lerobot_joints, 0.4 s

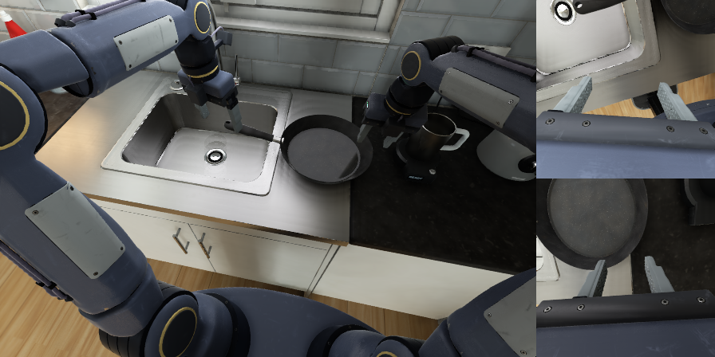R joints -6 24 14 86 -26 66 26, 518 -146 187, 19 7 -98, 0 -100 -7, 52. L joints -8 17 1 84 -15 78 -11, 475 215 224, 6 -11 -99, -37 -92 8, 91. Torso joints 536. Camera 44 15 630, 57 12 -81, 20 -98 0
{"right_j1.pos": -5.6, "right_j2.pos": 24.3, "right_j3.pos": 13.9, "right_j4.pos": 86.3, "right_j5.pos": -26.4, "right_j6.pos": 66.4, "right_j7.pos": 26.5, "right_grip.pos": 47, "left_j1.pos": -7.7, "left_j2.pos": 16.5, "left_j3.pos": 0.6, "left_j4.pos": 84.2, "left_j5.pos": -14.8, "left_j6.pos": 78.0, "left_j7.pos": -11.1, "left_grip.pos": 83, "t1.pos": 535.9}

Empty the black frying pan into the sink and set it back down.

{"right_j1.pos": 1.1, "right_j2.pos": 30.0, "right_j3.pos": 12.2, "right_j4.pos": 86.3, "right_j5.pos": -27.6, "right_j6.pos": 49.7, "right_j7.pos": 21.5, "right_grip.pos": 31, "left_j1.pos": -2.2, "left_j2.pos": 21.7, "left_j3.pos": 3.5, "left_j4.pos": 82.1, "left_j5.pos": -10.9, "left_j6.pos": 72.2, "left_j7.pos": -31.0, "left_grip.pos": 74, "t1.pos": 535.9}
